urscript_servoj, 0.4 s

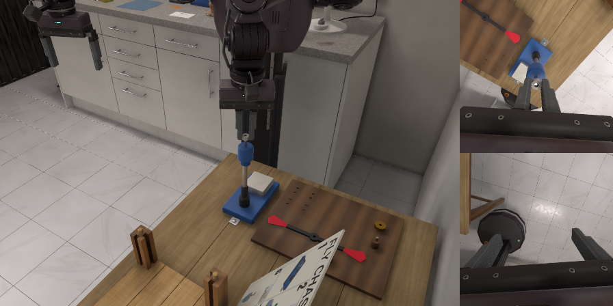R joints -7 131 6 106 -73 38 117, 415 -429 1125, 0 0 -100, 0 -100 0, 110. L joints 119 7 -120 82 -68 32 -7, 525 18 1038, 0 0 -100, 16 -99 0, 15. Torso joints 753. Base. Camera 1183 109 1480, -79 -15 -60, -18 98 -1
servoj([-0.1300, 2.2901, 0.1034, 1.8501, -1.2734, 0.6603, 2.0405]) # right
rq_move(0) # right
servoj([2.0810, 0.1175, -2.0929, 1.4291, -1.1858, 0.5599, -0.1206]) # left
rq_move(221) # left
set_torso([0.753])
set_base([0.000, 0.000, 0.0000])

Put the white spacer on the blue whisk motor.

servoj([2.0824, 0.1222, -2.0926, 1.4339, -1.1861, 0.5588, -0.1211]) # left
rq_move(255) # left
set_base([0.000, 0.000, -0.0002])
